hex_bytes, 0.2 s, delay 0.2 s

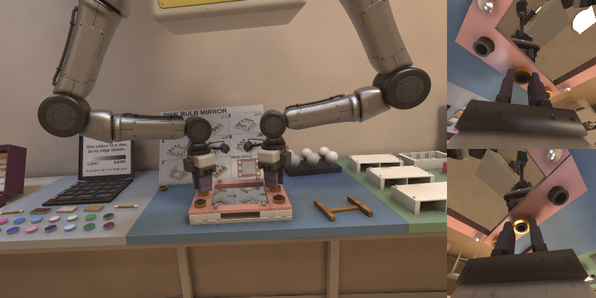R 128 294 745, 0 100 0, 62 0 79, 28. L -86 294 754, 0 100 0, 52 0 -85, 28. Base. Camera 361, -2 24 97, 100 8 0

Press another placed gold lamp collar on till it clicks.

7F67FB891800800800B3C7FF800887800800800B3C800800800
